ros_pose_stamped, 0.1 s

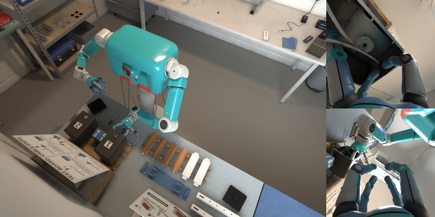R 290 -122 289, 10 99 -13, 18 11 98, 30, tips 0 -21 123, 22 0 123, 0 22 123, -21 0 123. L 460 88 159, 99 -1 10, 1 100 0, 12, tips 0 14 108, 96 0 109, 0 -12 107, -96 0 109. Base. Camera 773 596 1337, -46 -26 -85, -51 86 2
right_pose: {position: {x: 0.2901, y: -0.1216, z: 0.2888}, orientation: {x: -0.100, y: -0.744, z: -0.660, w: 0.024}}
right_gripper: {position: 0.0298}
right_thumb: {thumb_x: 0.0000, thumb_y: -0.0214, thumb_z: 0.1230}
right_index: {index_x: 0.0218, index_y: 0.0000, index_z: 0.1230}
right_middle: {middle_x: 0.0000, middle_y: 0.0218, middle_z: 0.1231}
right_ring: {ring_x: -0.0214, ring_y: 0.0000, ring_z: 0.1235}
left_pose: {position: {x: 0.4600, y: 0.0876, z: 0.1592}, orientation: {x: 0.003, y: 0.669, z: -0.005, w: 0.743}}
left_gripper: {position: 0.0123}
left_thumb: {thumb_x: 0.0000, thumb_y: 0.0140, thumb_z: 0.1079}
left_index: {index_x: 0.0962, index_y: 0.0000, index_z: 0.1085}
left_middle: {middle_x: 0.0000, middle_y: -0.0117, middle_z: 0.1071}
left_ring: {ring_x: -0.0956, ring_y: 0.0000, ring_z: 0.1091}
base: {forward: 0.0000, left: 0.0000, turn_left: 0.000}

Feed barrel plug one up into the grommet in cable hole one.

right_pose: {position: {x: 0.2909, y: -0.1214, z: 0.2887}, orientation: {x: -0.100, y: -0.744, z: -0.660, w: 0.024}}
right_gripper: {position: 0.0297}
right_index: {index_x: 0.0219, index_y: 0.0000, index_z: 0.1230}
right_middle: {middle_x: 0.0000, middle_y: 0.0223, middle_z: 0.1232}
right_ring: {ring_x: -0.0212, ring_y: 0.0000, ring_z: 0.1235}
left_pose: {position: {x: 0.4483, y: 0.0887, z: 0.1560}, orientation: {x: 0.004, y: 0.662, z: -0.004, w: 0.749}}
left_gripper: {position: 0.0189}
left_thumb: {thumb_x: 0.0000, thumb_y: 0.0140, thumb_z: 0.1099}
left_index: {index_x: 0.0952, index_y: 0.0000, index_z: 0.1095}
left_middle: {middle_x: 0.0000, middle_y: -0.0127, middle_z: 0.1091}
left_ring: {ring_x: -0.0946, ring_y: 0.0000, ring_z: 0.1101}
